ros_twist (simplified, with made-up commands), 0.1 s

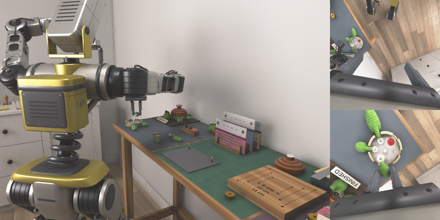R 499 -94 55, 0 -2 -100, -15 99 -2, 26. L 389 108 317, 0 0 -100, 0 100 0, 110. Base. Camera -742 -464 383, 96 16 -23, 17 -99 0

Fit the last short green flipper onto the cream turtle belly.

right_twist: {linear: {x: 0.030, y: 0.035, z: -0.040}, angular: {x: 0.01, y: 0.04, z: 0.24}}
right_gripper: {position: 0.018}
left_twist: {linear: {x: 0.000, y: 0.000, z: 0.000}, angular: {x: 0.00, y: 0.00, z: 0.00}}
left_gripper: {position: 0.110}
cmd_vel: {linear: {x: 0.000, y: 0.000}, angular: {z: 0.00}}
